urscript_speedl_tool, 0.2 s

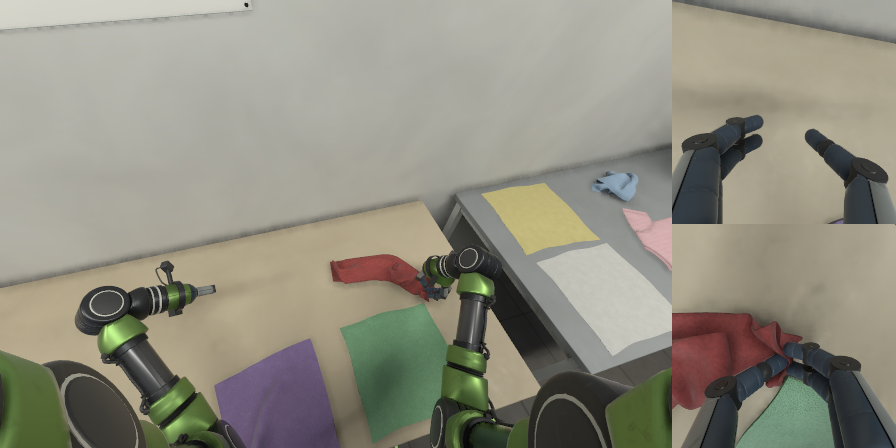R 290 793 365, 4 100 -3, 78 -5 -62, 0, tips 0 -5 141, 12 8 144, -12 8 144. L -370 698 311, 0 89 46, 97 -12 22, 45, tips 0 32 146, 12 -31 147, -12 -31 146. Base. Head 0 52. Camera 1598, 0 78 62, 100 0 0

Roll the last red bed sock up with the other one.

speedl(in_tool([0.001, -0.023, -0.050, -0.34, -0.02, 0.01]), a=5) # right
rq_move(254) # right
set_thumb([0.000, 0.000, 0.000]) # right
set_index([0.000, 0.000, 0.000]) # right
set_middle([0.000, 0.000, 0.000]) # right
speedl(in_tool([0.000, 0.000, 0.000, 0.00, 0.00, 0.00]), a=5) # left
rq_move(164) # left
set_thumb([0.000, 0.000, 0.000]) # left
set_index([0.000, 0.000, 0.000]) # left
set_middle([0.000, 0.000, 0.000]) # left
set_base([0.000, 0.000, 0.00])
set_head([0.00, 0.00])
